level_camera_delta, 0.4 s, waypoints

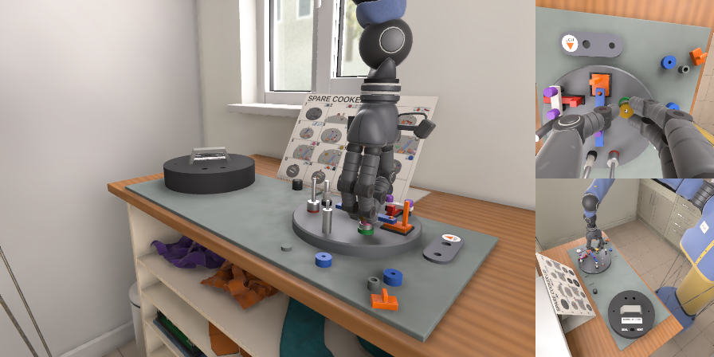R 171 204 533, -3 100 -2, -69 -4 -72, 12, tips 0 -19 176, 15 16 178, -15 16 178. Base. Camera 278, 0 27 96, 100 1 0

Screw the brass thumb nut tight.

R500499499500592500488t500510496i500494497m500492497 B500500500
